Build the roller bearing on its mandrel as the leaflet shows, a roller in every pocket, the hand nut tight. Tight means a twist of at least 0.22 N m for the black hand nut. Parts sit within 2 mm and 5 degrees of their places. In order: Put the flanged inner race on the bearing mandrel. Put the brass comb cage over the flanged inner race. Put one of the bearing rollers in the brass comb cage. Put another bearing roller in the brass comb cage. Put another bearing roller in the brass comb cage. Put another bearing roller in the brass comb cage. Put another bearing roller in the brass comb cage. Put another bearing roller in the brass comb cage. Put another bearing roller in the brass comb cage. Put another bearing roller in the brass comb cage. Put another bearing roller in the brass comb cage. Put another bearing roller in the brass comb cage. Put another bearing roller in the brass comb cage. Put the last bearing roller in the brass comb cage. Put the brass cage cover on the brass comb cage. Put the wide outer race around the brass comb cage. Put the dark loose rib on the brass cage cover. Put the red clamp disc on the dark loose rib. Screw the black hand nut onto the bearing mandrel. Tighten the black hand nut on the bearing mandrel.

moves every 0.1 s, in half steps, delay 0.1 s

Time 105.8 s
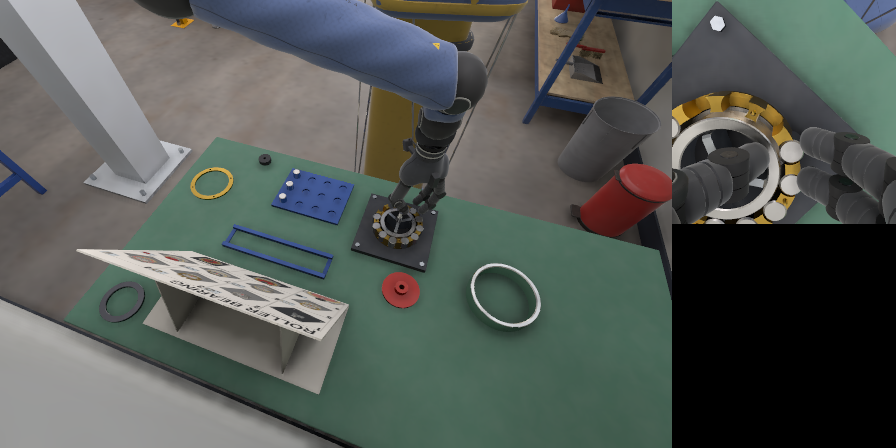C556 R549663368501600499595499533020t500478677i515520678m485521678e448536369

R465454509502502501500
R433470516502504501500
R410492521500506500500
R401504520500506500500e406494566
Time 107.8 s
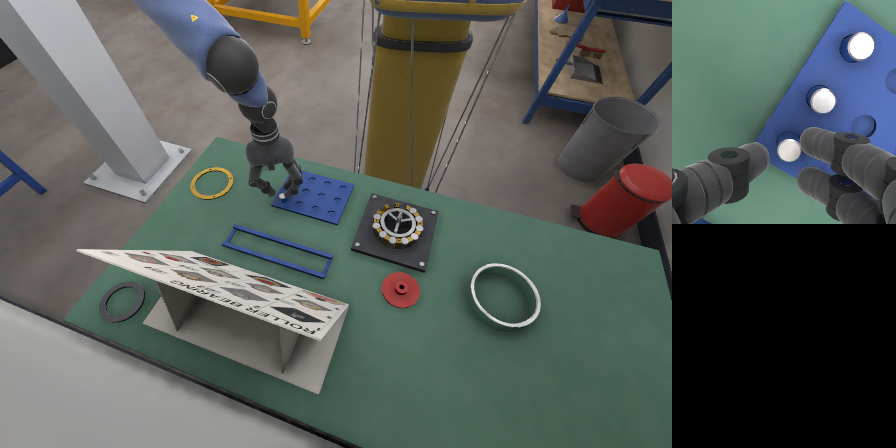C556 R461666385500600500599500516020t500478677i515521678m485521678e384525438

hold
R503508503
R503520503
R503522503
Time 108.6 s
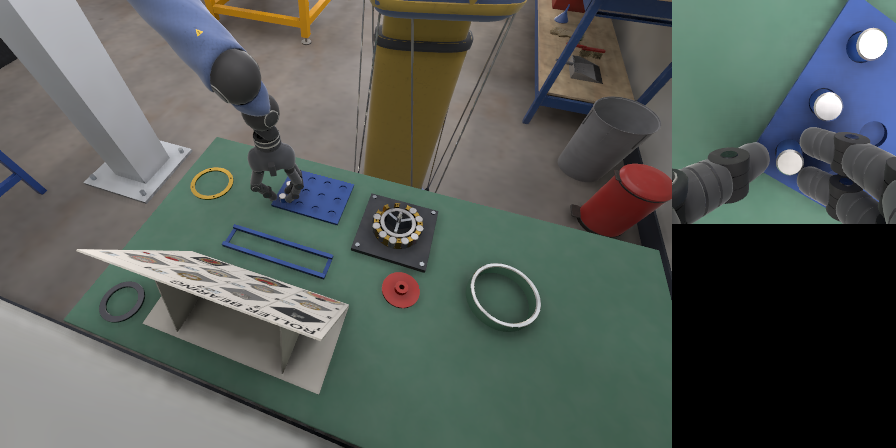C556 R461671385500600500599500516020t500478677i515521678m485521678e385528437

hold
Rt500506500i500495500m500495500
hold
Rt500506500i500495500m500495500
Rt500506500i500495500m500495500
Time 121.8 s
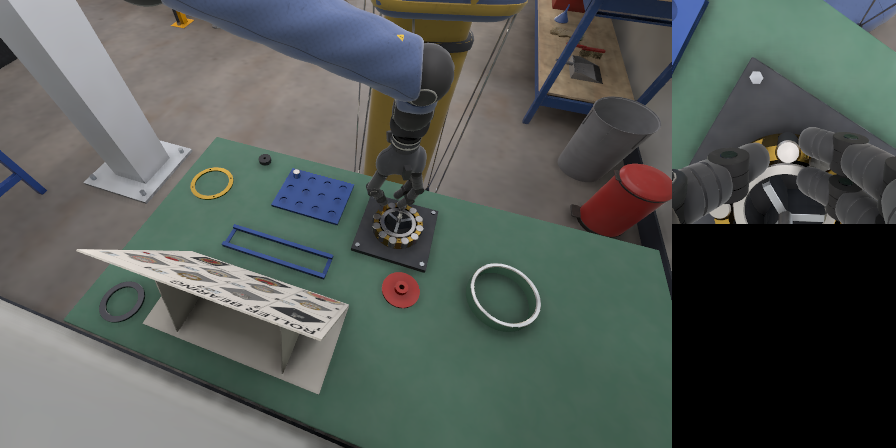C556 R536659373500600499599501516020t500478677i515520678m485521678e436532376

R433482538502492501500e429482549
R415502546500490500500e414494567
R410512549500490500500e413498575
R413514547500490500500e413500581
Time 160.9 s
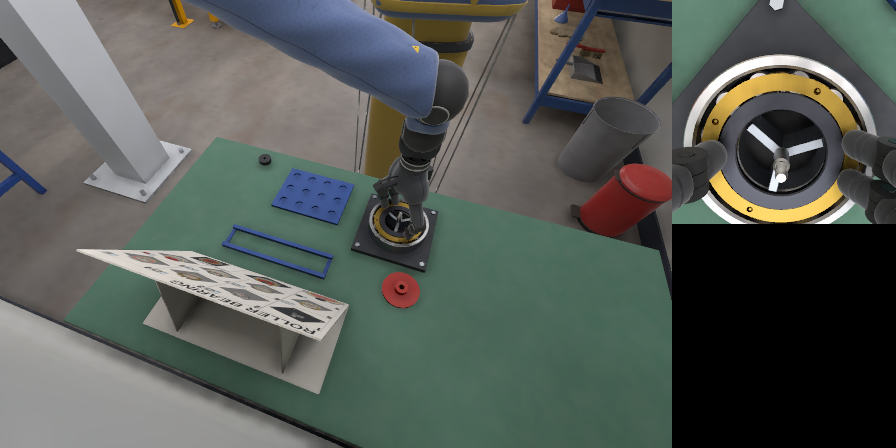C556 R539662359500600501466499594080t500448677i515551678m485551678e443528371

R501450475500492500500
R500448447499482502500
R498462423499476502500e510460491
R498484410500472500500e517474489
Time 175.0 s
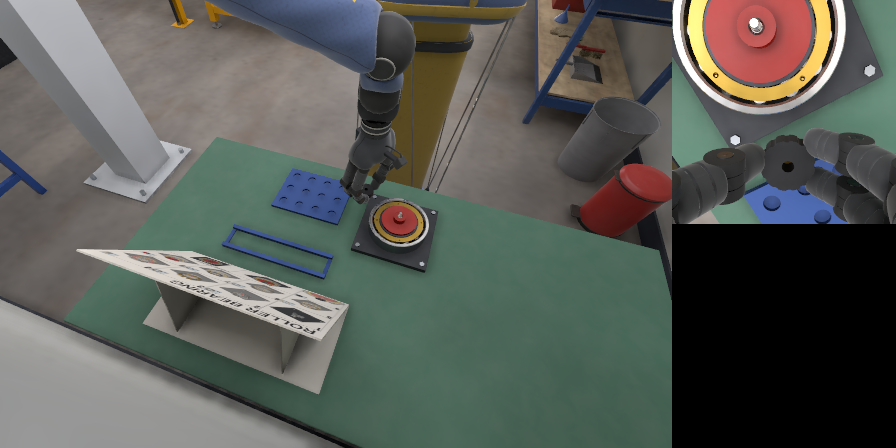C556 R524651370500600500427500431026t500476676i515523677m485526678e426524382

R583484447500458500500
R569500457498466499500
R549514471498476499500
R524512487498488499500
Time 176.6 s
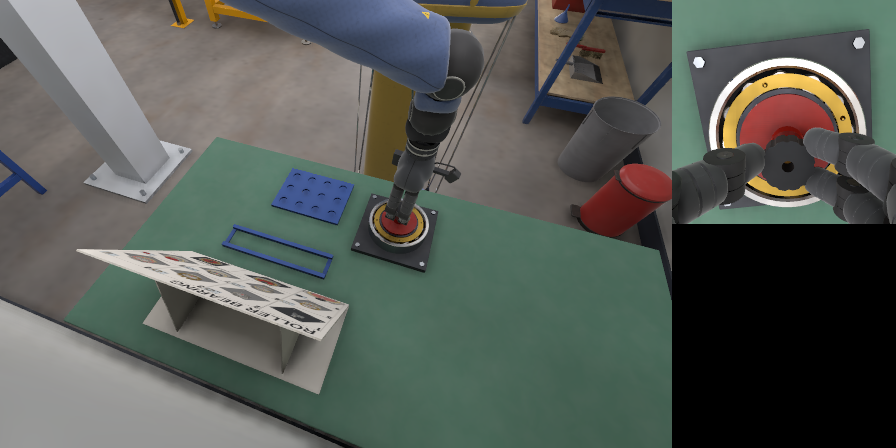C556 R541654359499600500450500414026t500476676i515523678m485526678e443525370

R503514503
R501508503t500521492m500480493
hold
hold
R504500501500542500500
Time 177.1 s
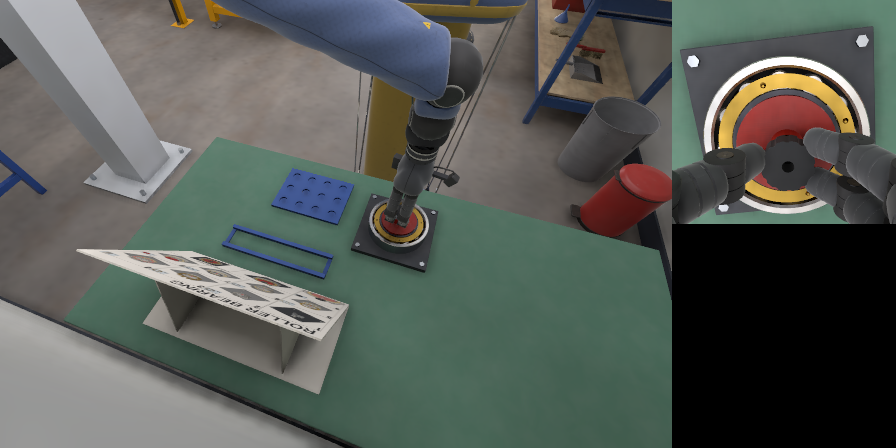C556 R541656359499600500450499414026t500476676i515523678m485526678e444526370

R503500499502584501500
R503500499501596498500
R502500501500598500500
R502500501500598500500e490522509
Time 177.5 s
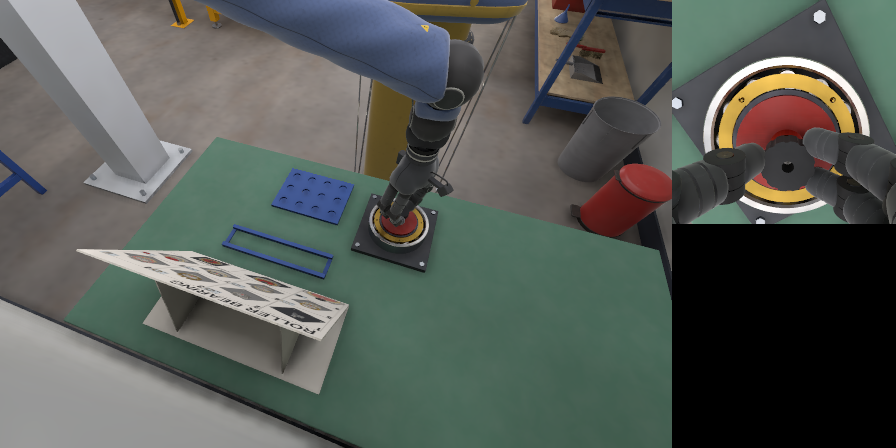C556 R541656359499600500410500456026t500476676i515523678m485526678e442531372

R502500501500598500500
R502500501500598500500
R502500501500596500500
R502500501500594500500
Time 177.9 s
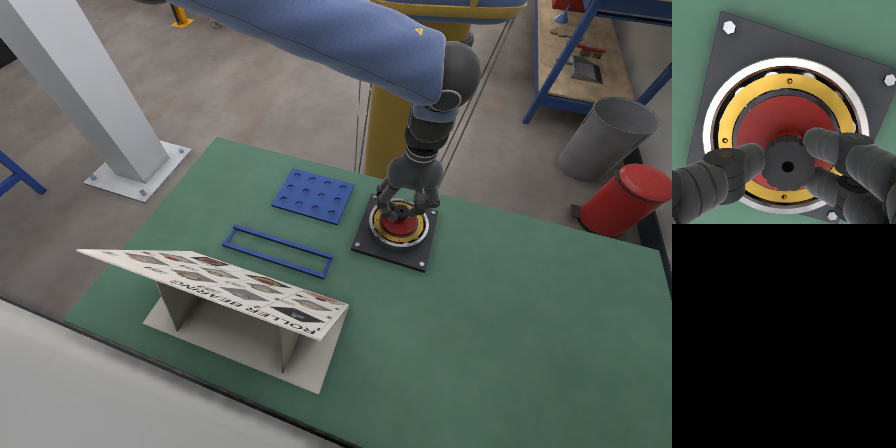C556 R540656358500600501404499529026t500476676i515523677m485526678e440536374

R502500501500594500500e488516510
R501500503500594500500
R503500503498594499500
R503500503498594499500
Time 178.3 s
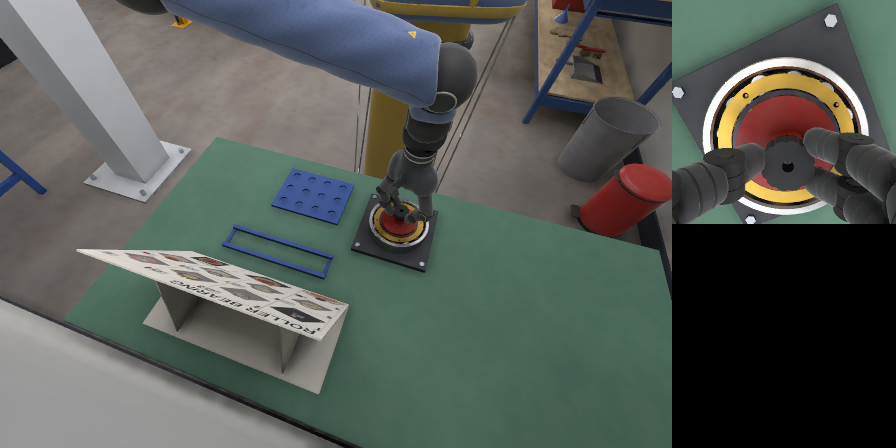C556 R540656358500600501447499585026t500476676i515523678m485526678e438539376

R503500503500594500500
R503500503500594500500
R503500503500594500500e492516510
R503500503500592500500e497500503
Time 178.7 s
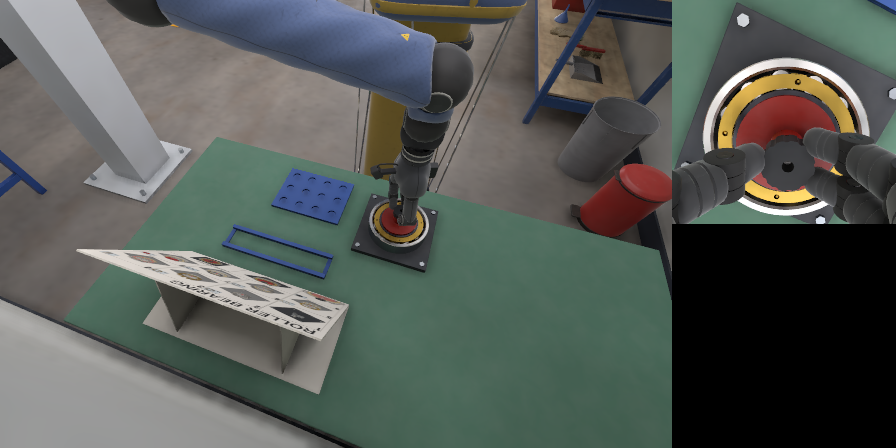C556 R539656359501600500516500599026t500476676i515523677m485526678e436543378

R505500504500590500500e502480494
R505500504500588500500
R506500502500590500500t500522491m500480493e496508505
R506500502500592500500
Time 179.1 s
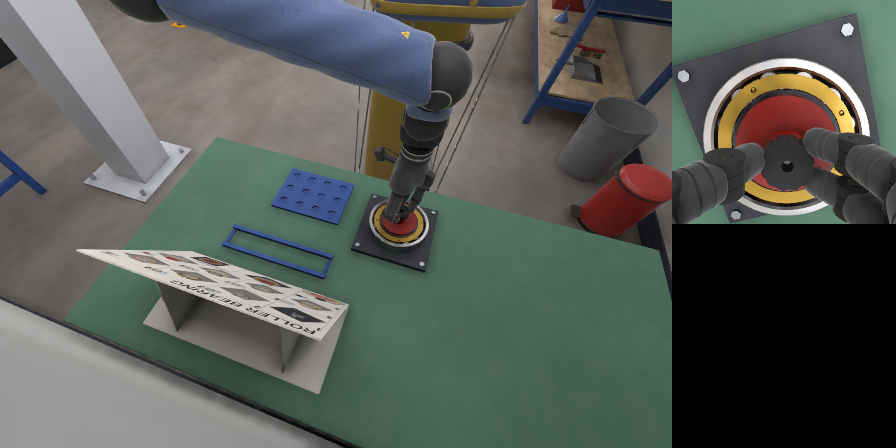C556 R539656359501600500575500566026t500476676i515522677m485525678e437542377

R506500502500592500500e499504502
R506500502500590500500e505482493
R506500502499588502500e502486494
R506500502499590502500
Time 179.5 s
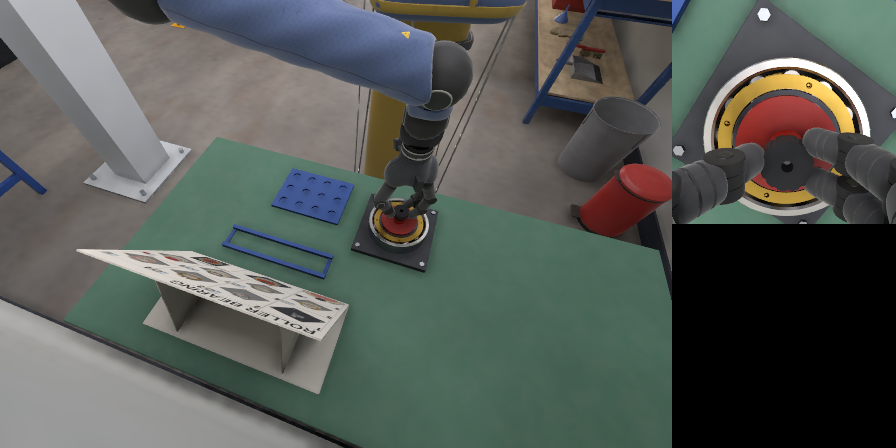C556 R539656360500600499600500503026t500475676i515522677m485525678e438540376

R506500502500592500500
R506500502498592499500e497502501
R504500501500590500500e505476491
R506500502500588500500e505482493
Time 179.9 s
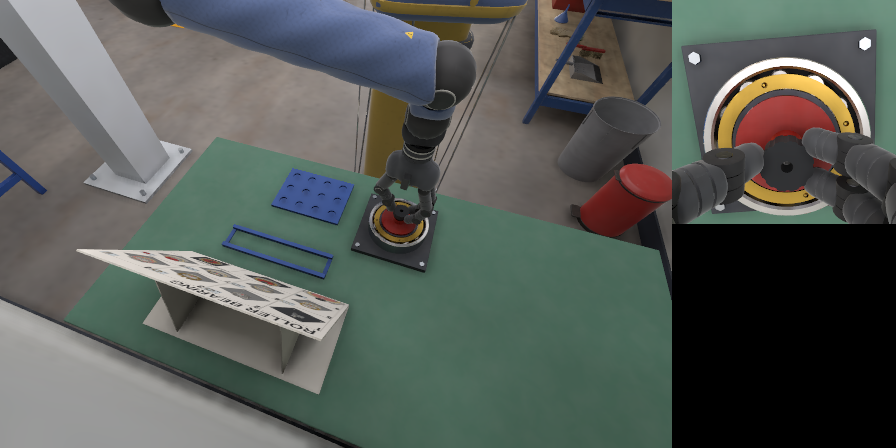C556 R540656360499600499579500438026t500475676i515522677m485525678e439540375

R506500500500590500500
R504500499500592500500
R504500501500572500500
R504500501500534500500
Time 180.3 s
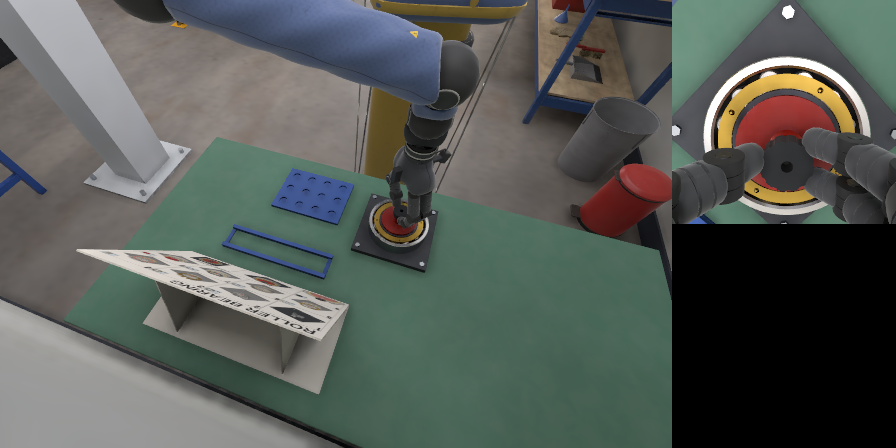C556 R540656360499600500523500403026t500475676i515522677m485525678e439542376

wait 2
Rt500517493i500489496m500485495
Rt500506498i500496499m500495499
Rt500499500i500501500m500501500
Rt500498500i500502500m500502500
Rt500497500i500503500m500503500
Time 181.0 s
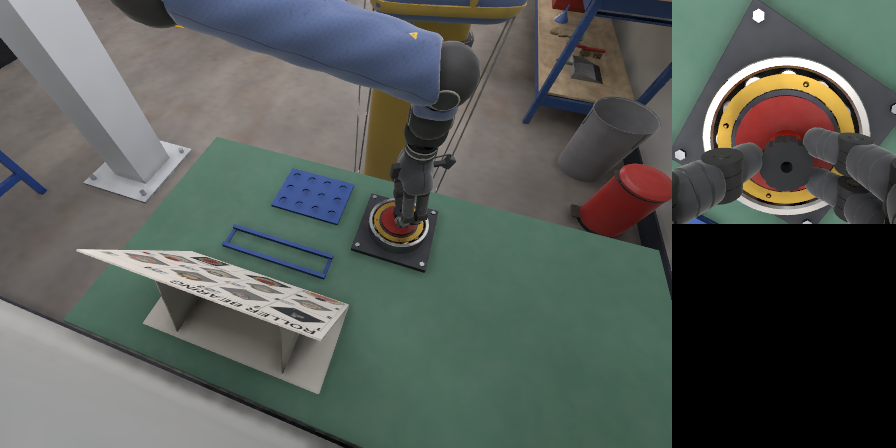C556 R540656360499600500515500401030t500473676i515524678m485527678e439542376

Rt500496500i500504500m500504500
Ri500504500
Ri500504500m500502500
R501496503500494500500t500499500i500503500m500499500
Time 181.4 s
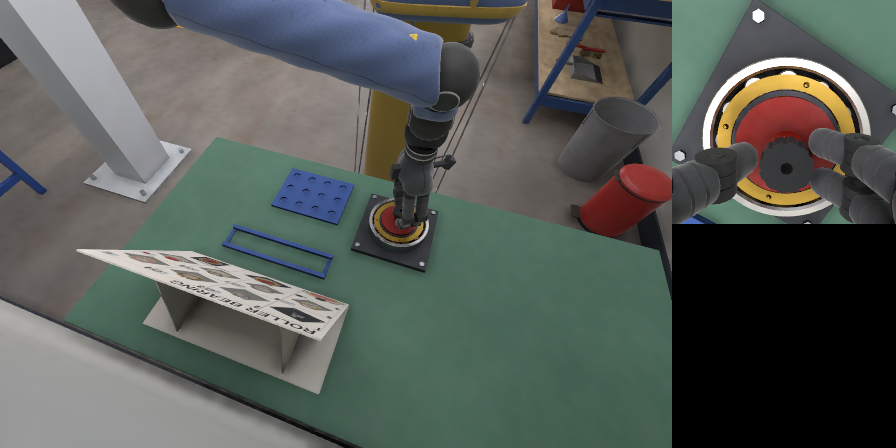C556 R540656360499600500515500401037t500469676i515528678m485531678e439542376

R501498503500460500500t500499500m500499500e496490501
R499498502500424500500i500502500
R500496500500410500500
R500496500500408500500m500501500e496482499
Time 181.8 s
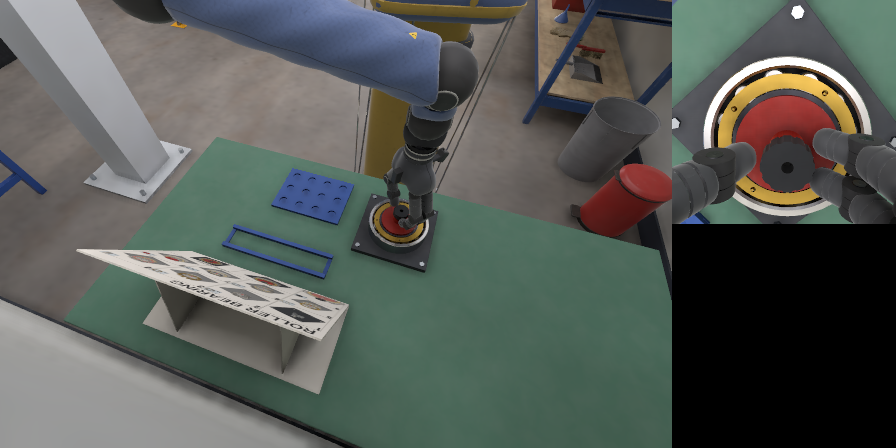C556 R540656360499600500560500420039t500468676i515530678m485530678e439540375

R499498502500408500500
R501498503500408500500e496482499
R502498501498406499500
R500498500500406500500
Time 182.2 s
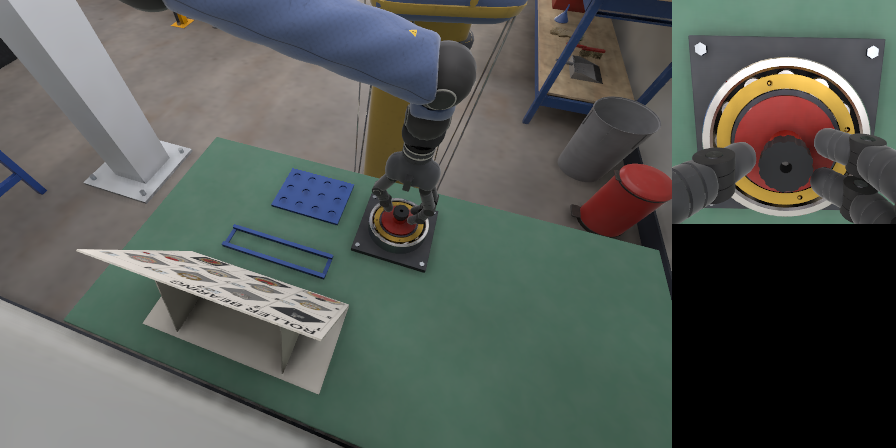C556 R539656360500600499598500479040t500468676i515531678m485531678e439536374

R500498500500408500500e499480497
R503496499500408500500
R503496499500406500500
R502498501500406500500e499480497
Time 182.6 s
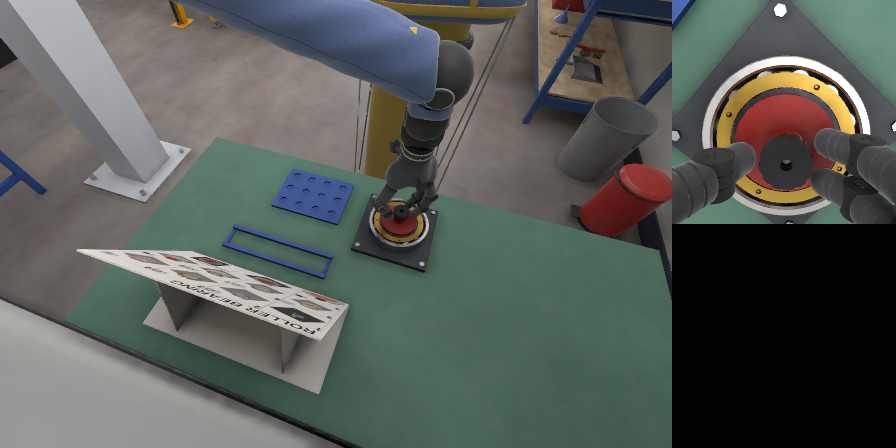C556 R539656359500600499587500549040t500468676i515531678m485531678e439531373

R502498501500408500500
R504496499500408500500
R502498501500406500500e501478496
R503498499500406500500
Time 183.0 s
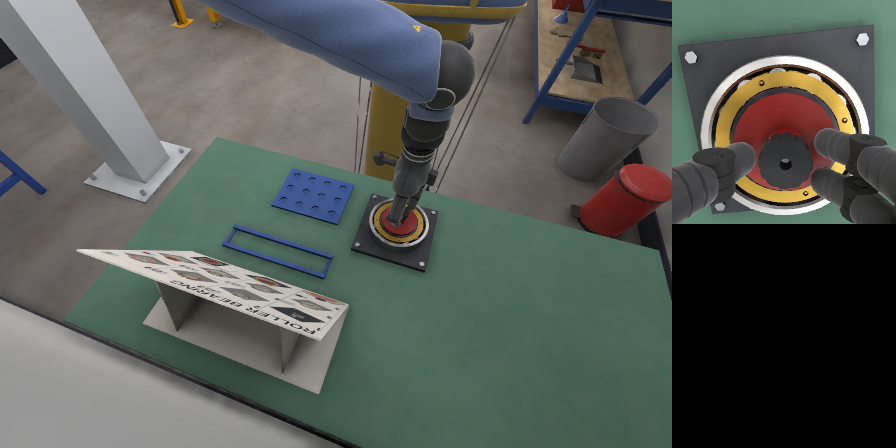C556 R539656359501600500532500595040t500468676i515531678m485531678e441526372

R504496499500408500500
R504498501500408500500e506478494
R506496500501408498500
R506496502500408500500
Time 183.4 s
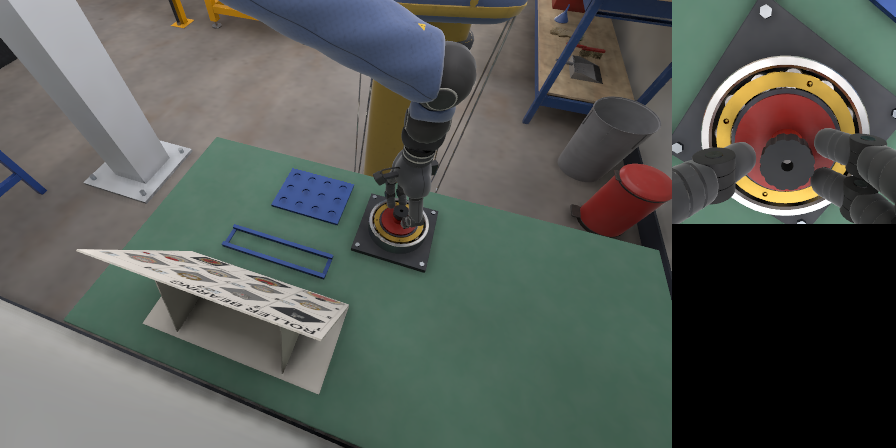C556 R540656358501600501462499592040t500468676i515531678m485531678e444521370

R503498503498408499500e508476495
R504498501500406500500
R506496502500404500500
R505498504501404498500e508478495
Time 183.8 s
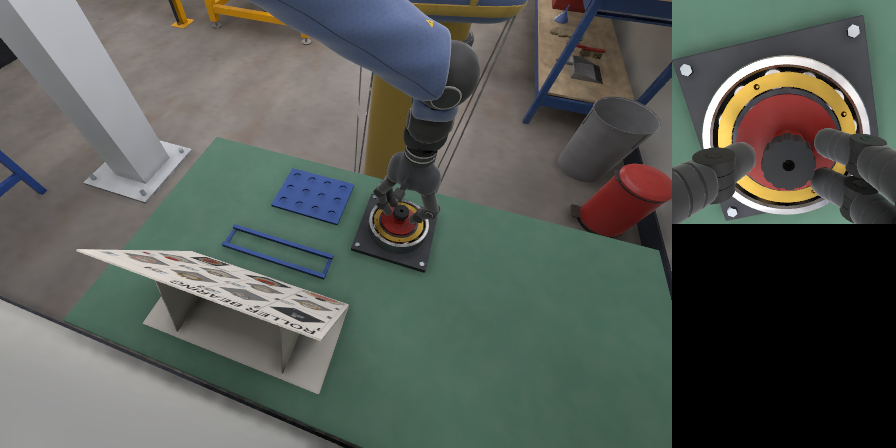C556 R541656359500600501410499543040t500468676i515531678m485531678e447516368

R503496503501404498500
R502498505500402500500
R502498505500402500500e518474492
R502498505500404500500
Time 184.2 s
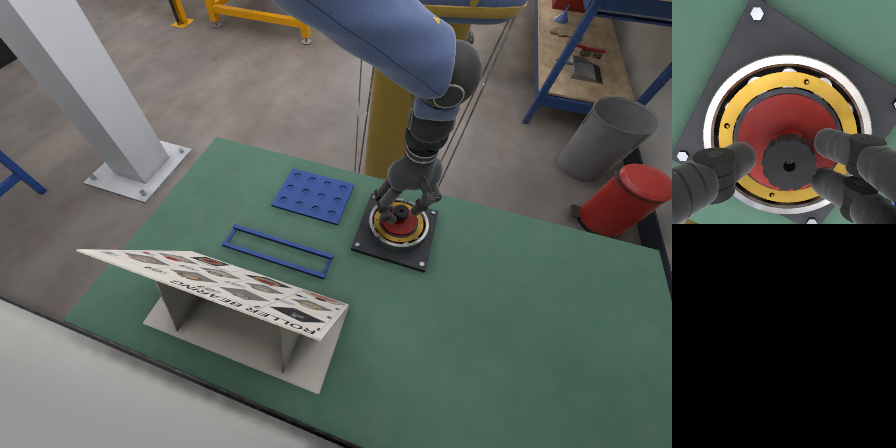C556 R541656359499600501405500469040t500468676i515531678m485531678e451510365

R502496505500404500500
R502496505500402500500e517472493
R502496505501416498500
R501498503500454500500
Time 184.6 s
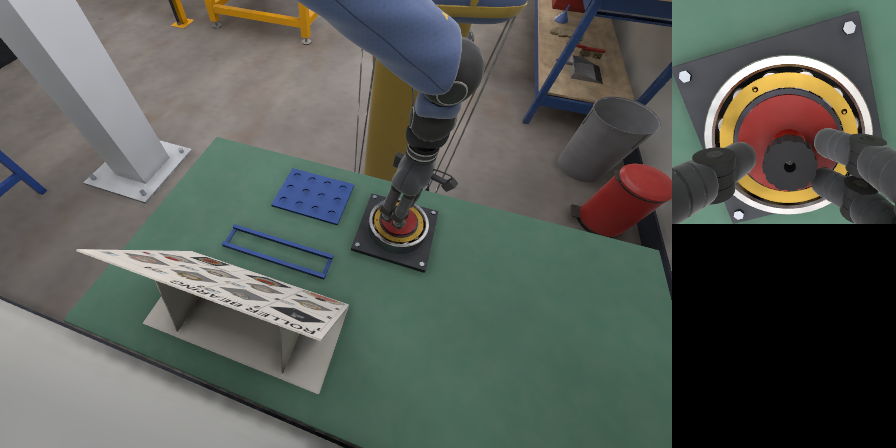C556 R541656360499600501449500414040t500468676i515531678m485531678e455504364

R499498502500486500500
hold
hold
R504498501t500504500i500496500m500495500
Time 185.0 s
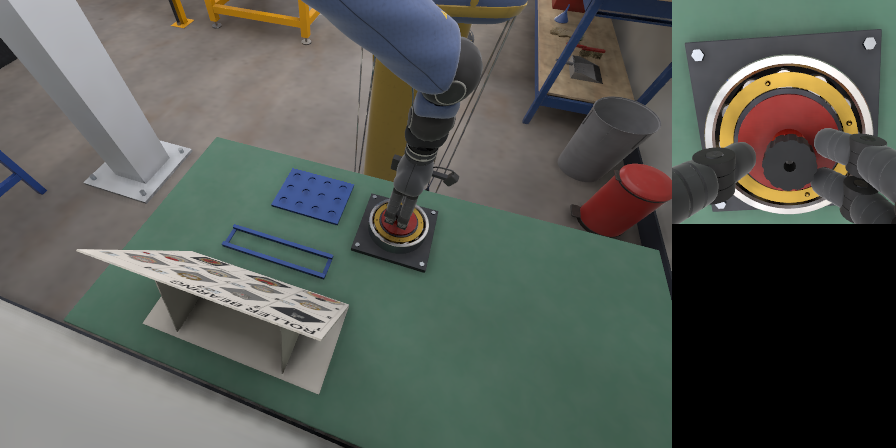C556 R540656360499600501454500411040t500468676i515531678m485531678e455503364

hold
Rt500504500i500496500
Rt500504500i500496500m500501500
Rt500504501i500496501m500501500
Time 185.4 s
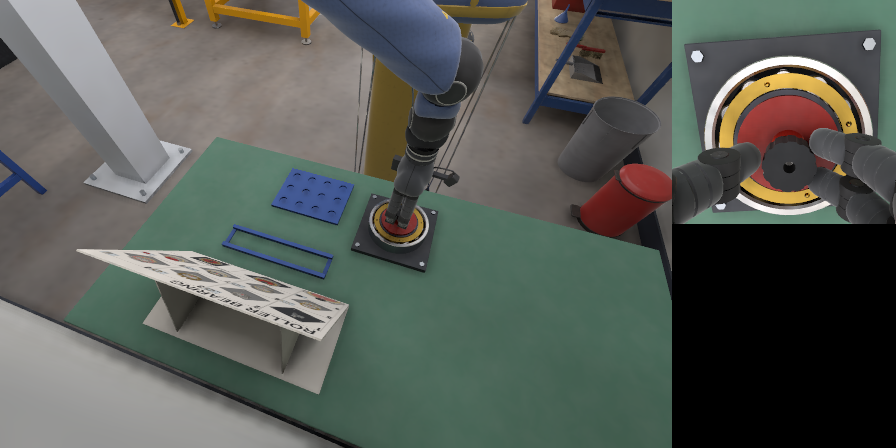C556 R541656359499600501454500411032t500473676i515527678m485528678e456503364

Rt500504500i500496500
Rt500501500i500499500m500498500
Rt500509496i500492497m500491497
Rt500518493i500485495m500484496
Rt500523490i500481493m500481494
R501496503500512500500t500516494i500486495m500487496
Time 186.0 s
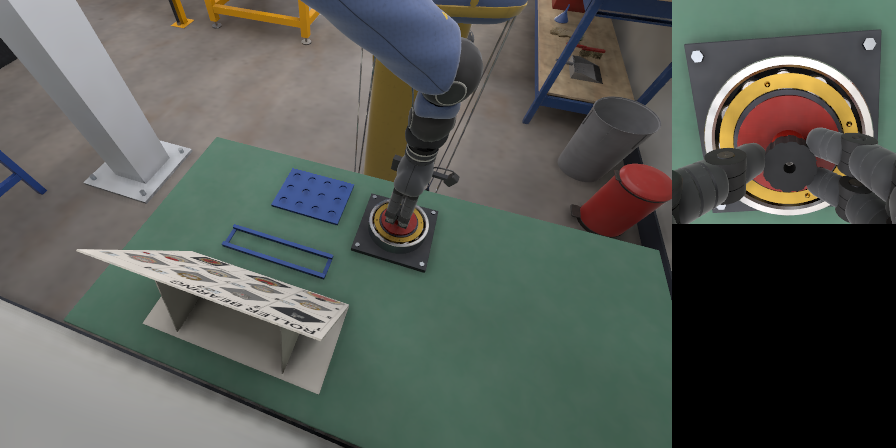C556 R541656359499600501454500411026t500477676i515525678m485527678e456504364

R504496501500550500500t500515495i500487496m500488497
R504496499500584500500t500516494m500487496e480522508
R504496499500596500500t500518493i500485495m500485496
R504496499499596502500t500521491i500483494m500483494
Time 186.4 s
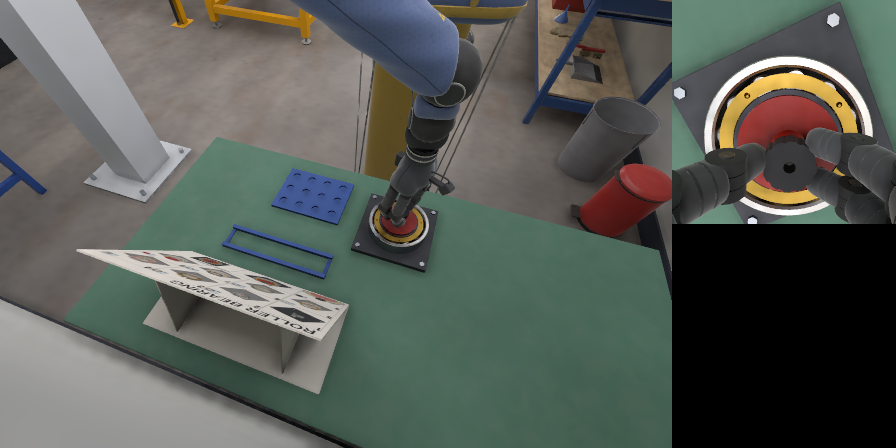C556 R541656359500600501415500448026t500477676i515525678m485527678e452508365

R504496499499596502500i500482493m500482494
R503496499500596500500t500521491e477528511
R503496499500596500500
R502496501500598500500
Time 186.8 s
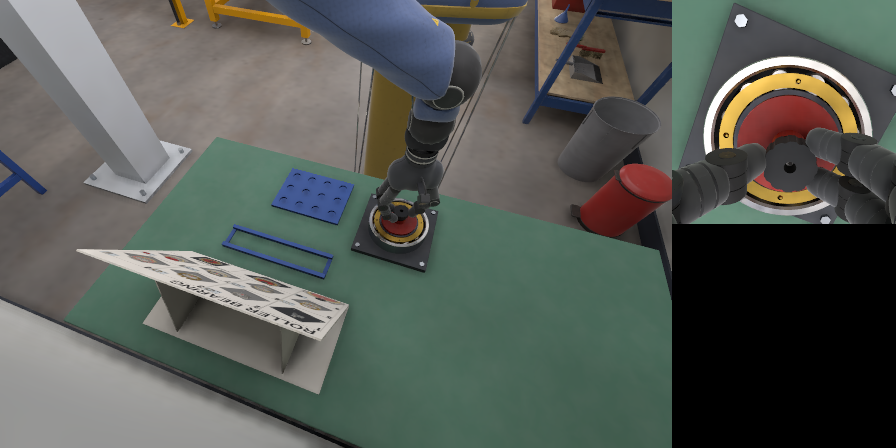C556 R541656358500600501402500520026t500477676i515525678m485527678e448514367

R504496501500598500500e479528512
R502496501500596500500
R504496499499596502500
R504496501499596502500e484524509
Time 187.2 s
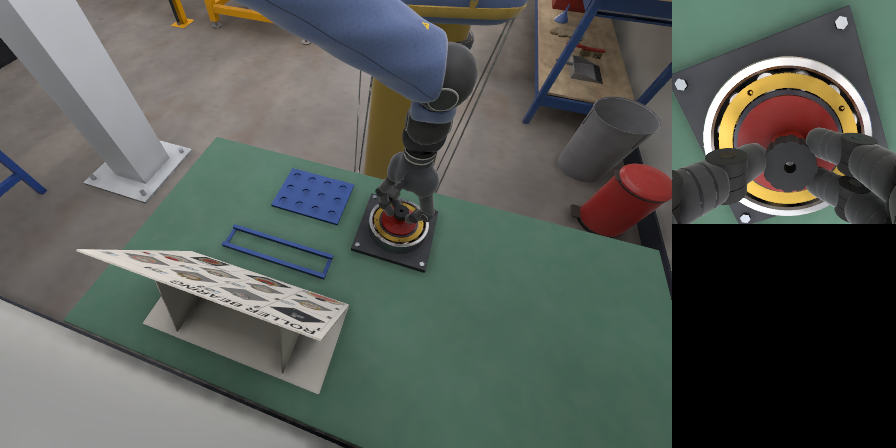C556 R540656358500600501442500581026t500477676i515525678m485527678e445520369

R504496501500594500500
R504496501500592500500
R504496501500592500500e486520510
R504496501500592500500
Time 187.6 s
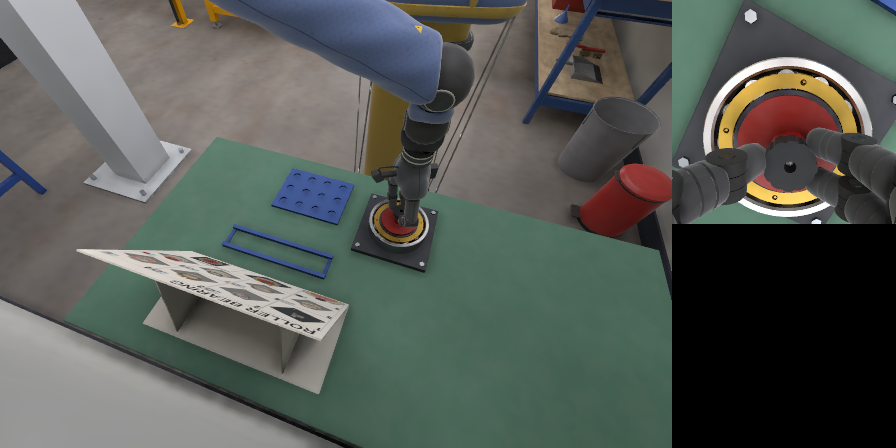C556 R539656358501600500510500599026t500477676i515525678m485527678e442525371

R504496501500592500500
R504496501499594502500
R506496502499594502500e494520506
R506496502498592499500
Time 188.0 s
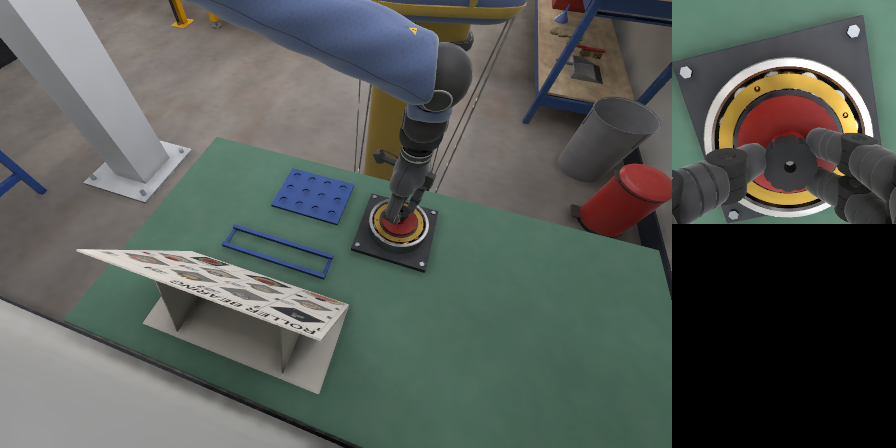C556 R539656359500600500573500568026t500477676i515525677m485526678e440530373

R506496500498592499500
R506496500500592500500e495520507
R506496500500592500500
R506496500500594500500e498518506
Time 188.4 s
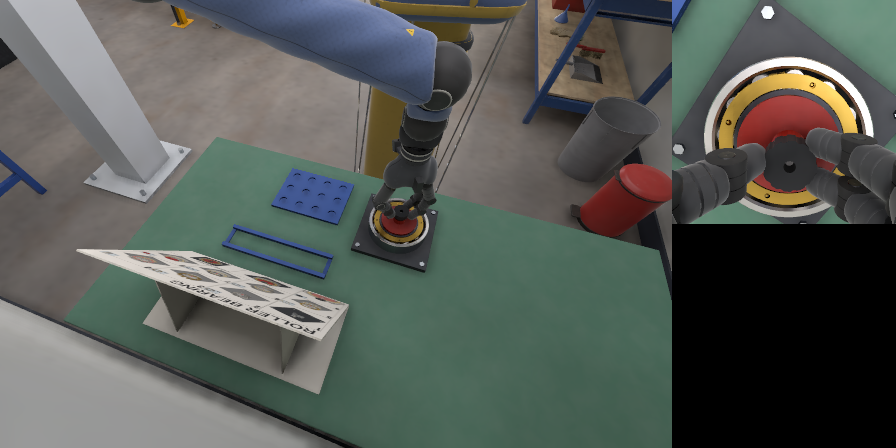C556 R539657359500600499600500504026t500477676i515524677m485526678e438535375

R506496500500594500500
R506496500500592500500
R506496500499592502500e496518505
R507496498497594501500
